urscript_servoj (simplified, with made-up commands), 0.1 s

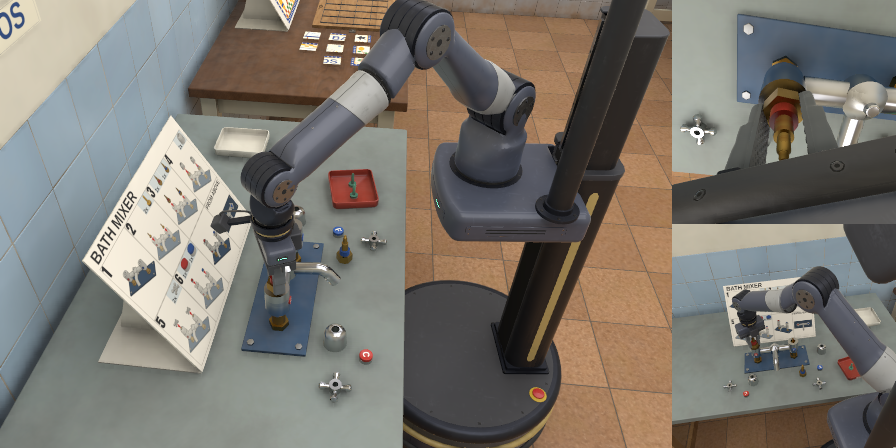R joints -40 57 55 0 68 21, 513 378 950, 0 0 -100, 32 -95 0, 29. Torso joints 549. Base. Camera 429 1111 1732, -2 -75 -66, -100 1 2
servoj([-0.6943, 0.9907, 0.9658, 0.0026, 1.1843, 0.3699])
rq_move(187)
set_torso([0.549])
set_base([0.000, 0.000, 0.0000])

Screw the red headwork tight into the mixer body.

servoj([-0.6948, 0.9861, 0.9748, -0.0016, 1.1723, 0.8826])
rq_move(255)
set_base([0.000, 0.000, -0.0001])
